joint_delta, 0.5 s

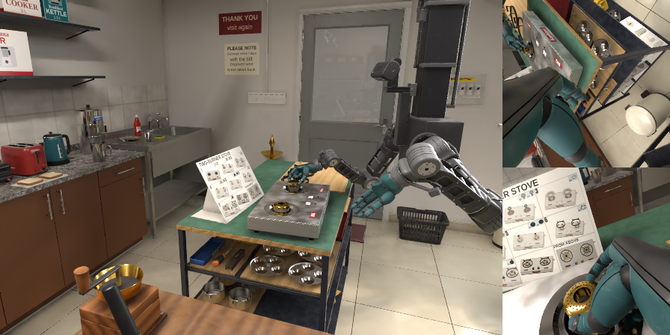R joints 20 18 -33 119 -2 -71 96, 577 -53 977, 45 63 -63, 81 -59 -1, 34, tips 14 12 124, 14 77 125, 6 45 63, -10 43 56. L joints 143 123 -105 103 -80 95 56, 346 642 1105, 71 29 -64, -3 92 38, 96, tips 15 12 123, 21 -106 124, 4 -106 125, -13 -107 122. Torso joints 338. Base. Camera 521 1617 1496, 16 -95 -26, -99 -16 0

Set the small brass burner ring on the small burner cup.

R487498495488487521505485t502525495i503477494m500500500 B500500500
